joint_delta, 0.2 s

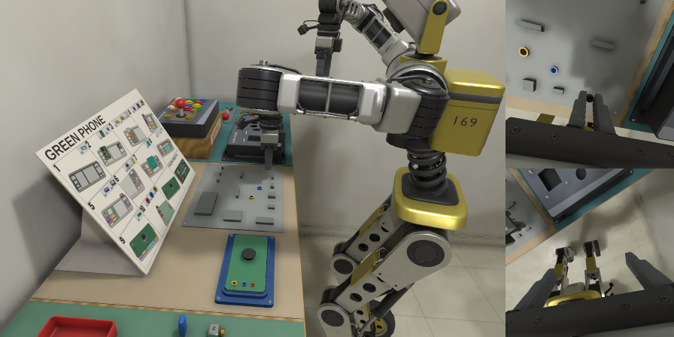R joints 125 50 -90 125 -57 98 -103, 299 -166 271, 0 0 -100, 0 -100 0, 110. L joints 98 26 -110 108 92 -72 98, 391 66 46, 1 0 -100, 30 -95 0, 12. Torso joints 412. Base. Camera 118 894 496, 32 -82 -47, -93 -37 2

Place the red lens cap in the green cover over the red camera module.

R502499501498502502500500 L529596469576492509475495 T499 B500500500
